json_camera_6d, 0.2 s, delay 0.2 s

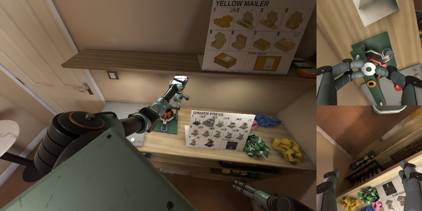R 446 435 509, 17 51 85, -75 -49 44, 126, tips 0 -75 146, 12 74 147, -12 74 147. L 135 4 825, 0 67 75, -55 62 -56, 19, tips 0 19 129, 12 -17 130, -12 -16 131. Base. Head 41 48. Camera 1705, 0 -67 -74
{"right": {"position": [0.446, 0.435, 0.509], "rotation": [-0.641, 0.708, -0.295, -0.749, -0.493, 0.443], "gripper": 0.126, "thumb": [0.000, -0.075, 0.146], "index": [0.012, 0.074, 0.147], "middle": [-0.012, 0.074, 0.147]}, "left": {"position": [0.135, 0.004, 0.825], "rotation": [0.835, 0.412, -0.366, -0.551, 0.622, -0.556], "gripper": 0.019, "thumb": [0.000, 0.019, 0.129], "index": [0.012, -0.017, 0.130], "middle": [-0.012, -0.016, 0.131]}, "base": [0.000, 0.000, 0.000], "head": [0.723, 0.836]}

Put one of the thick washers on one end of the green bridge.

{"right": {"position": [0.446, 0.435, 0.509], "rotation": [-0.641, 0.709, -0.295, -0.749, -0.492, 0.444], "gripper": 0.126, "thumb": [0.000, -0.075, 0.146], "index": [0.012, 0.074, 0.147], "middle": [-0.012, 0.074, 0.147]}, "left": {"position": [0.158, 0.000, 0.846], "rotation": [0.891, 0.338, -0.303, -0.453, 0.673, -0.585], "gripper": 0.004, "thumb": [0.000, 0.015, 0.128], "index": [0.012, -0.014, 0.129], "middle": [-0.012, -0.013, 0.128]}, "base": [0.000, 0.000, 0.000], "head": [0.721, 0.837]}
